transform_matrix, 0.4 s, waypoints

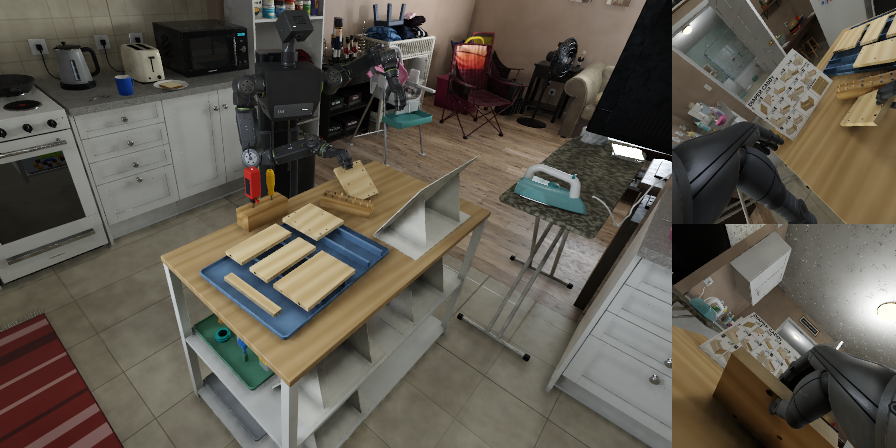R 485 117 903, 70 28 -66, 61 26 75, 9, tips 12 25 104, 18 46 104, 4 46 103, -10 44 102, -22 43 90. L 376 371 1120, 0 -1 -100, -100 0 0, 81, tips 13 10 103, 18 -89 104, 3 -90 105, -11 -90 102, -24 -88 86. Base. Camera 1779 -658 1646, -71 41 -57, 45 89 7
right matrix: -0.383 0.605 0.698 0.485 0.924 0.259 0.282 0.117 -0.010 0.753 -0.658 0.903; gripper: 0.009; thumb: 0.012 0.025 0.104; index: 0.018 0.046 0.104; middle: 0.004 0.046 0.103; ring: -0.010 0.044 0.102; little: -0.022 0.043 0.090
left matrix: 0.000 -1.000 0.002 0.376 -1.000 0.000 -0.007 0.371 0.007 -0.002 -1.000 1.120; gripper: 0.081; thumb: 0.013 0.010 0.103; index: 0.018 -0.089 0.104; middle: 0.003 -0.090 0.105; ring: -0.011 -0.090 0.102; little: -0.024 -0.088 0.086
base: 0.000 0.000 0.000

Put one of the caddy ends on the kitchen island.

right matrix: -0.344 0.627 0.699 0.480 0.939 0.232 0.255 0.115 -0.002 0.744 -0.668 0.895; gripper: 0.000; thumb: 0.016 0.067 0.079; index: 0.016 0.027 0.095; middle: 0.004 0.037 0.099; ring: -0.010 0.039 0.099; little: -0.022 0.042 0.090
left matrix: 0.000 -1.000 0.001 0.377 -1.000 0.000 -0.007 0.371 0.007 -0.001 -1.000 1.119
